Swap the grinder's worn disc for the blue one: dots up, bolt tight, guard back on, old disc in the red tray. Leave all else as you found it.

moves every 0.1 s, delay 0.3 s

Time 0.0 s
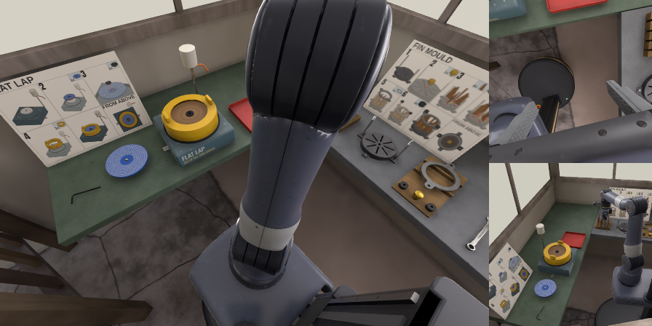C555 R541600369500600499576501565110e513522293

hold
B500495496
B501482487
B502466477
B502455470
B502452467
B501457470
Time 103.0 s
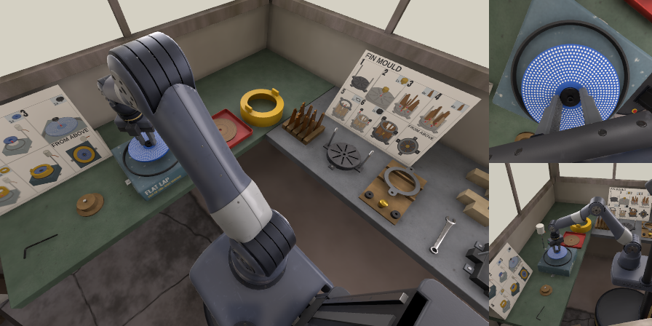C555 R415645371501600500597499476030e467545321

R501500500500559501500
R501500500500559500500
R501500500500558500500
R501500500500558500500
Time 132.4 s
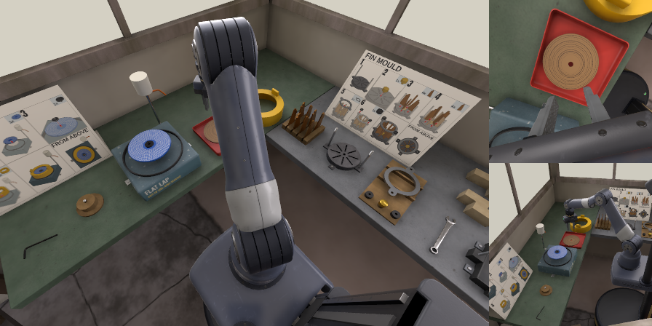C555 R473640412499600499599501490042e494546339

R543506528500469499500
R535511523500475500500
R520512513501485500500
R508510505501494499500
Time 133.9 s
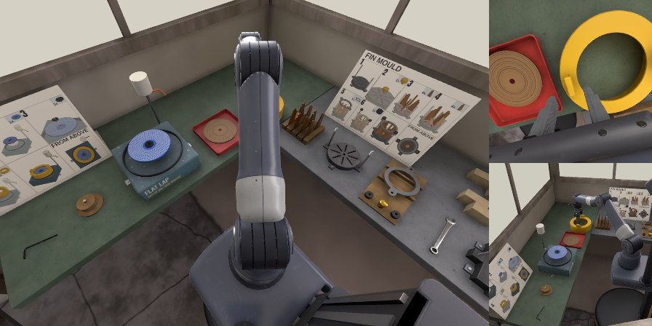C555 R505647434500600500575500566042e507561354

R500504499
R500510499
R500517499
R500521499
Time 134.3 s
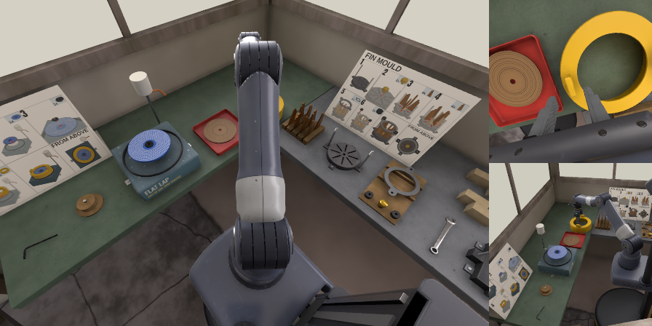C555 R505647434500600500575500566042e507561354

R500521499
R500518499
R500513499
R501508499
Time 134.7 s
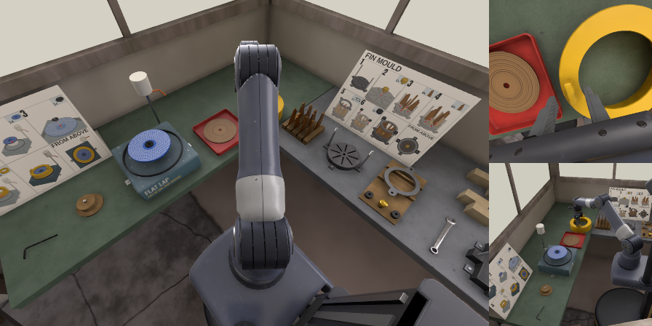C555 R505655434500600500575500566042e507564356

R501504499
hold
hold
R500499499500500500460
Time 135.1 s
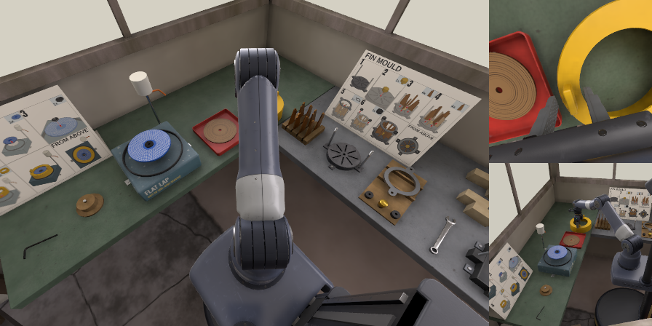C555 R505660434500600500575500566042e507567357

R500499499500500500460
R500499499500500501462
hold
hold
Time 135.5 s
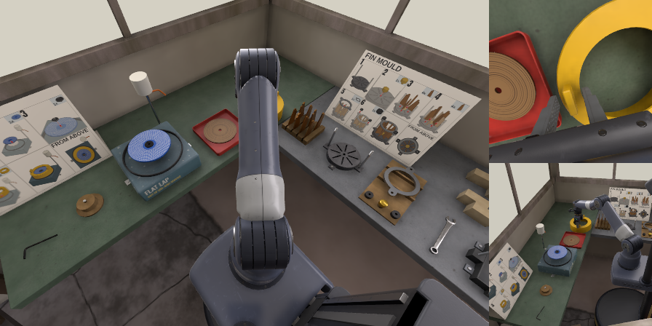C555 R505661434500600500575500566033e507567357

hold
hold
hold
R500491499
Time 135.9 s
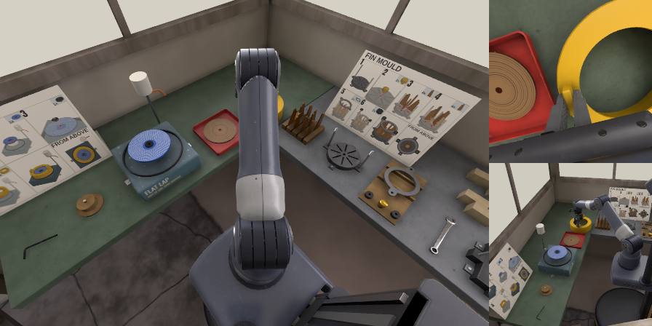C555 R505661434499600500575500566011e507567357

R500480499
R500465500
R499455498
R491454493
R481459486500500499500
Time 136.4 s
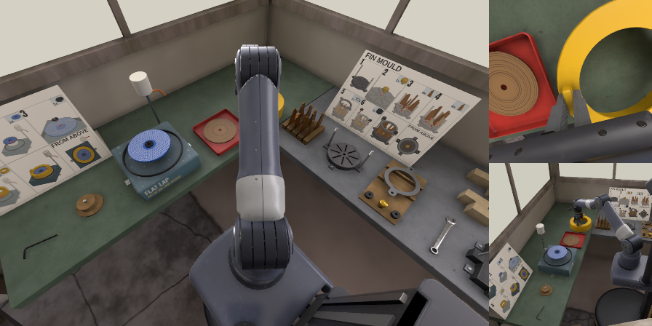C555 R505655433499600499575501566011e508565356

R469466477
R459472470
R454475466
R453475466
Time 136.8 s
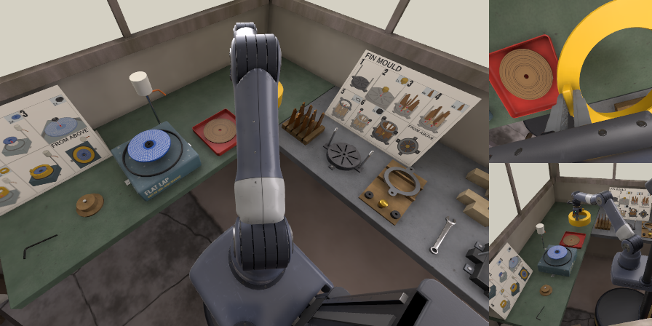C555 R499637430500600500576500566011e505557350

R453476466
R453478465
R452484464
R452490465
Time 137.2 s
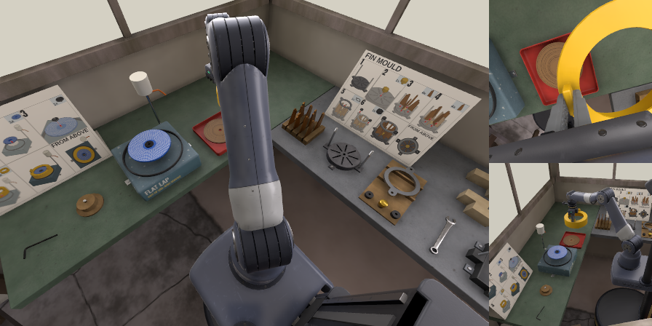C555 R476625413500600500575500566011e496543335

R451495464
R450498464
R450499464
R451498464
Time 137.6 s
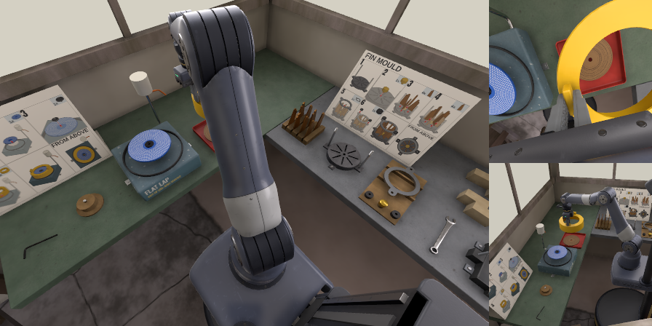C555 R458621400500600500575500566011e490538327

R450498463
R450499463
R451500464
R451499464500500501500
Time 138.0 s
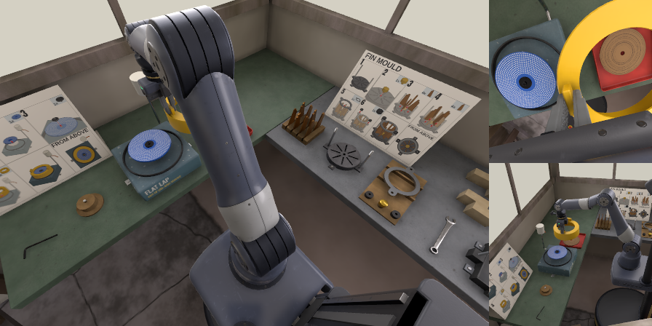C555 R436620384500600500575500566011e483536320

R450499463
R453500465
R463508472500500500500
R473517479
